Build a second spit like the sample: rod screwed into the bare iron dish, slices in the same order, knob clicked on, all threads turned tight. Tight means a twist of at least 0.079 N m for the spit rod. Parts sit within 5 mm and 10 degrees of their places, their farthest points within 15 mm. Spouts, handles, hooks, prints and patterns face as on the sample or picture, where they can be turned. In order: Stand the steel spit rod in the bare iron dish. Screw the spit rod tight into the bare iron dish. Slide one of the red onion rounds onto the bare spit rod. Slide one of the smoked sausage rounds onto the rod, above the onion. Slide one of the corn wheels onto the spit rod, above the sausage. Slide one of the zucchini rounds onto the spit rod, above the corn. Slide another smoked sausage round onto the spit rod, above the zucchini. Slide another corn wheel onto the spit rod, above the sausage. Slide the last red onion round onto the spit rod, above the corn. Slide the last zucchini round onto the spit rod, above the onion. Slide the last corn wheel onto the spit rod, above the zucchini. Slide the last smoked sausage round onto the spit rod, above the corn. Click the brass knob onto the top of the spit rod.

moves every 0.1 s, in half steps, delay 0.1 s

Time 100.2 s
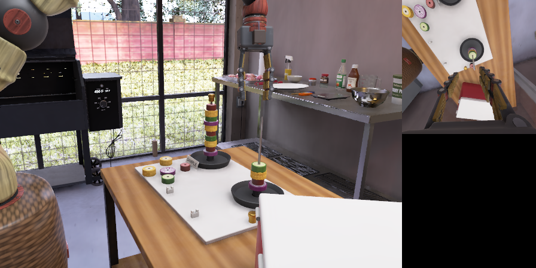C517 R540541477502598479599500510057e444460447

R516580434511522501500
R514586443512522499500
R510592451510520497500
R508594455510520497500
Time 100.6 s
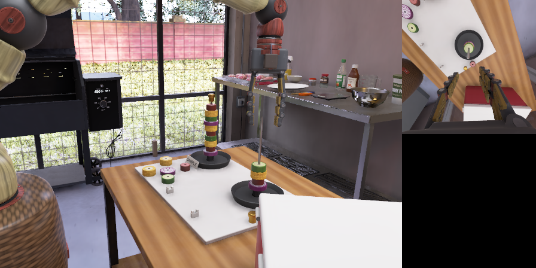C517 R545557462499599487600501494057e448462439

R506594459510518497500
R506596462509518498500
R505596468509516498500
R506594472508514497500
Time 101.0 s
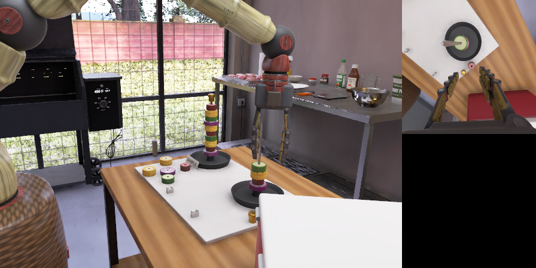C517 R547578453498600495598501480057e454467434

R504586479505510496500
R500582484503506498500
R498574491503504498500
R496564495
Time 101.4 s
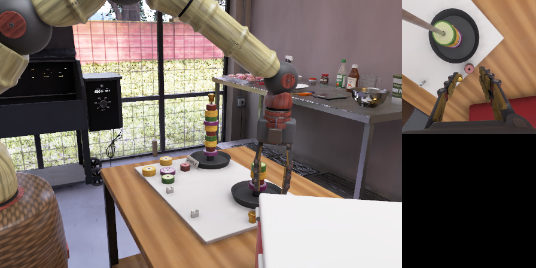C517 R549598448499600499596501472057e460475431

R497538500
R497514500
hold
hold
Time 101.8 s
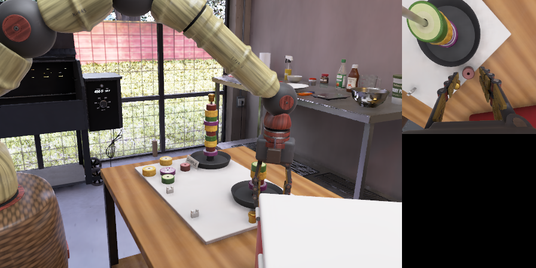C517 R549608448500600500596500471057e463479431

R497496500500502500500
hold
Re512500506
R497496502
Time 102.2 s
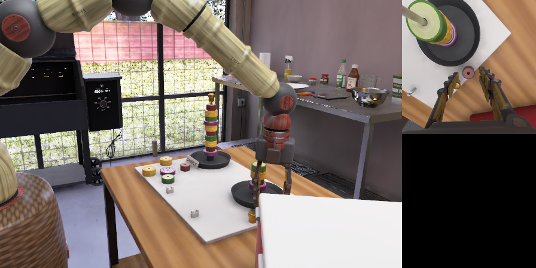C517 R549608448500600500595501470057e463480431

hold
R496498501
R496508501
R496518501500500500471
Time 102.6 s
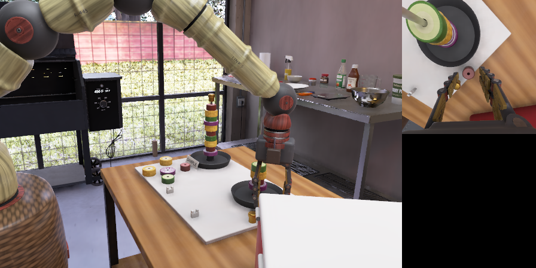C517 R549608448500600500596501470057e464479431

R496524501
R497522500
hold
R496500501
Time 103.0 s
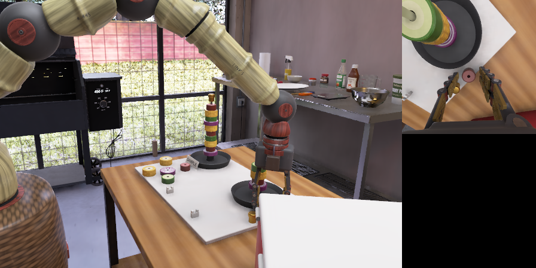C517 R549614448499600500596501470057e465482432

R496496501
hold
hold
hold
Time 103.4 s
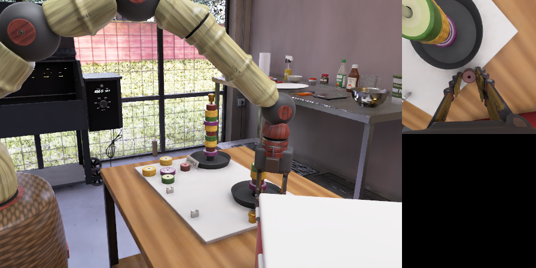C517 R548614448499600500596501470035e465482432

hold
hold
hold
R497496500499500498496
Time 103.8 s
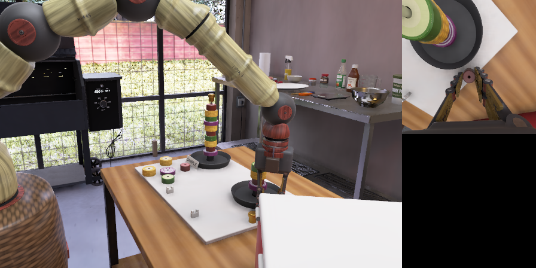C517 R548614448499600500596501470031e466482432

R497492500
R497474500
R498450501
R497422502
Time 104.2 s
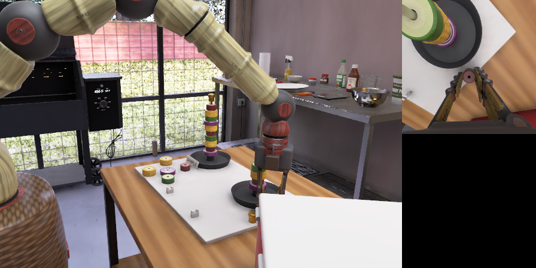C517 R549611448500600500596500470031e465481432

R495402504
R497392510
R497392515
R496394521
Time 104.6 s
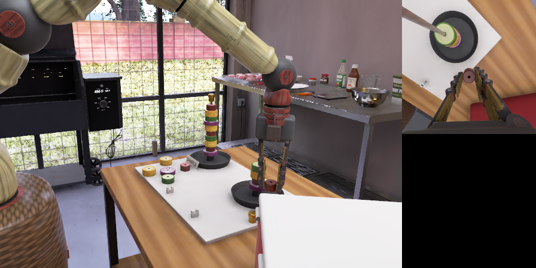C517 R548591449501600500596499470031e458472431

R497394525
R494396531
R493398533
R493398536
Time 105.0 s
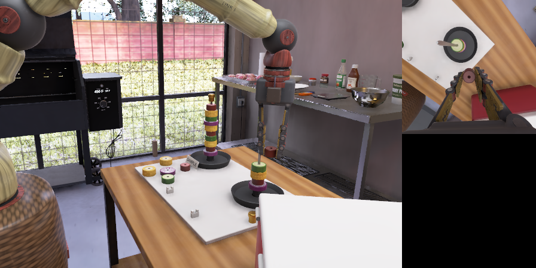C517 R548569455500600500596500470031e452464432

R493400539
R491408550
R490422561
R488448566
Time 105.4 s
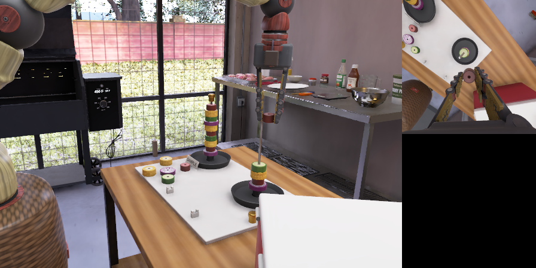C517 R546549464500600500595500470031e447460435

R488474563
R491492543
R495496519
hold
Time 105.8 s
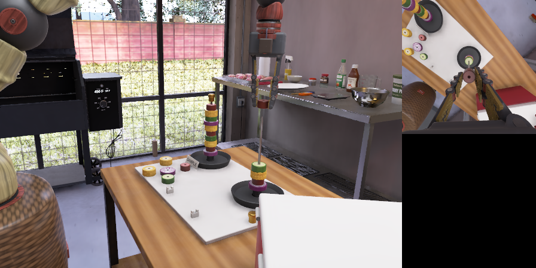C517 R545545476500600499595500470031e446460440

hold
hold
hold
hold
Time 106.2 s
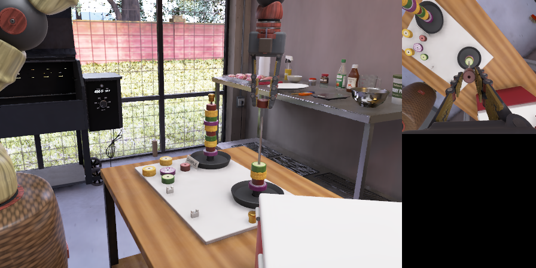C517 R545544476500600500595500470031e446460440

hold
hold
R494496499
hold
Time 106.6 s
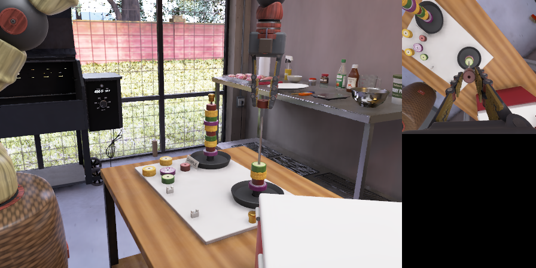C517 R545545476500600500595500470031e446460440

hold
R497498500
hold
R497506500
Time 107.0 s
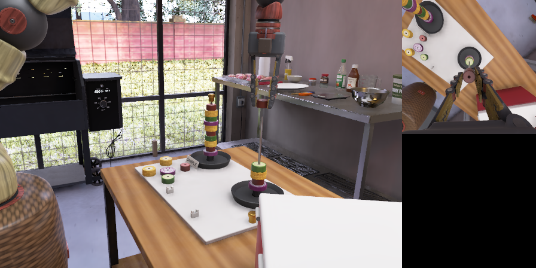C517 R545545476500600500595500470031e446460440

R498520497
R496530495
R496528495
R497522500
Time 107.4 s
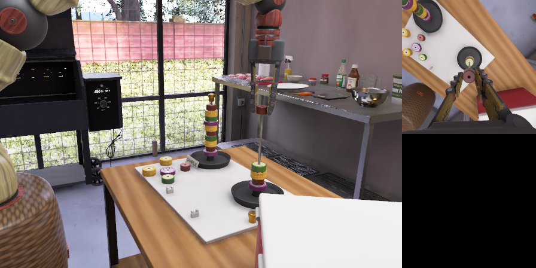C517 R544550476500600500595500470031e447461440

R497520500
R496524498
R496528498
R497524500
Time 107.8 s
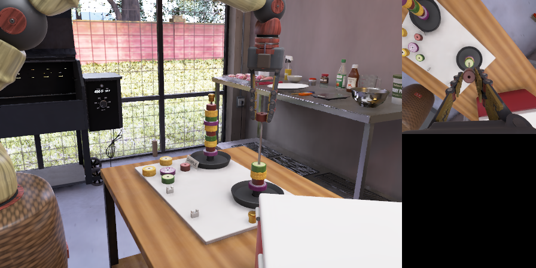C517 R544555475500600500595500470031e447462440

hold
hold
hold
R496498501502500499510
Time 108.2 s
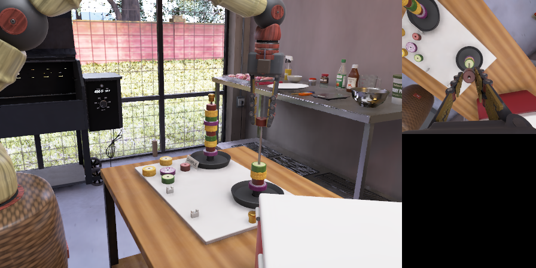C517 R545557475500600500595500470031e448462441

R497498500500500500508
R497496500
hold
hold
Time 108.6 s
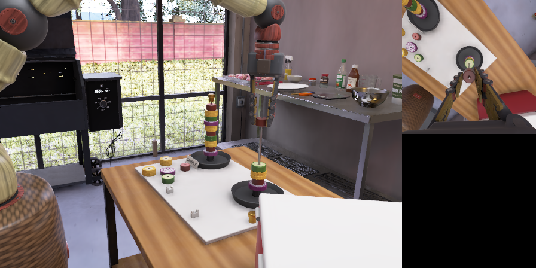C517 R545557476500600500595500470031e448463441

hold
R496496498502500499504
hold
R498494497
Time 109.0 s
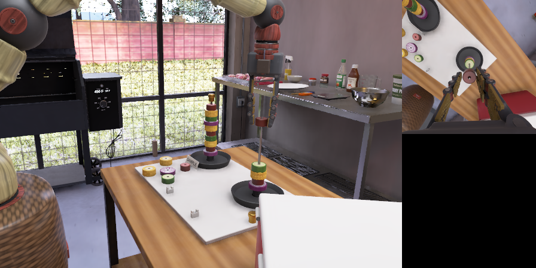C517 R544557476500600500595500470039e448462441

R499478498
R499462498500500500481
R499466498
R498482497
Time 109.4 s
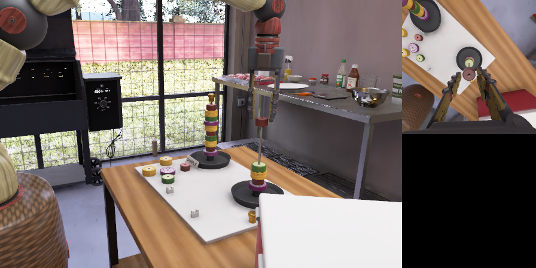C517 R545553476501600500595500470042e447461440

R498494497
hold
R499498498500498500489
hold
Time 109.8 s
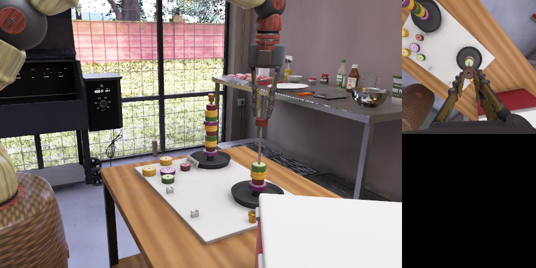C517 R545552475500600500596500470022e447461440

R496498498500500500500
R496504498
R496514498
R497528500
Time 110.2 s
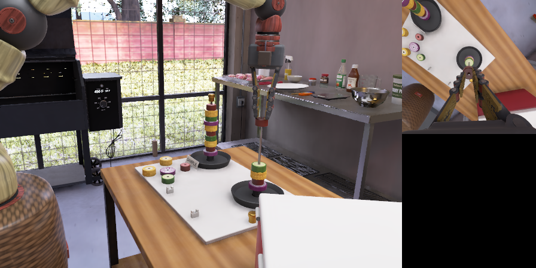C517 R545553475500600500596500471019e447461440

R497540500
R497556500
R497568500
R497576500
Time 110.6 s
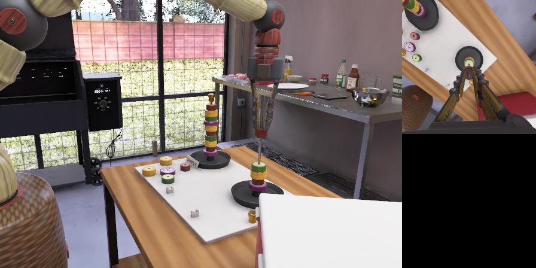C517 R545562475500600500596500471019e449463441

R496578498
R494570499
R494562499
R496548501
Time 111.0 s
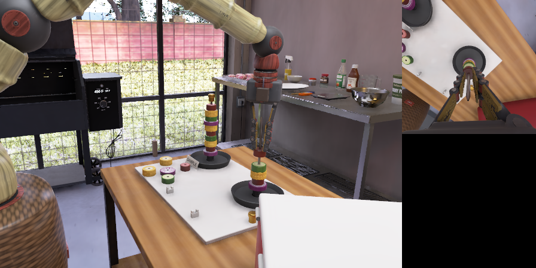C517 R545577475500600500596500471019e452468442

R497536500
R496520498
hold
hold
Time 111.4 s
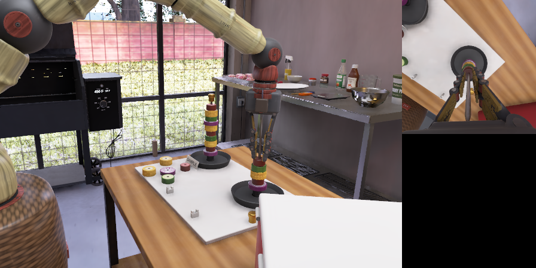C517 R545583475500600500596500471019e454470443

R497500500500500500510
R497494500
R496492498
R497488502500500500516
